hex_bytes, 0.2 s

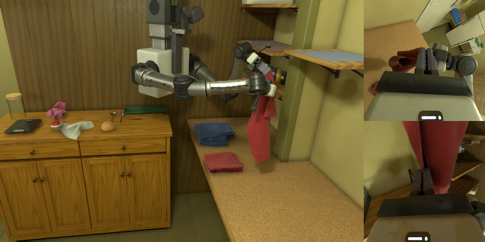R 439 375 1247, 61 42 67, -74 1 67, 3. L 420 278 1292, 60 47 -65, -53 -38 -76, 2. Base. Camera 891, 1 39 92, 100 -2 0

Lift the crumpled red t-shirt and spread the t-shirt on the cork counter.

7D37ED7CD8688B26A0FA67F87F07F9800800800FBF800800800
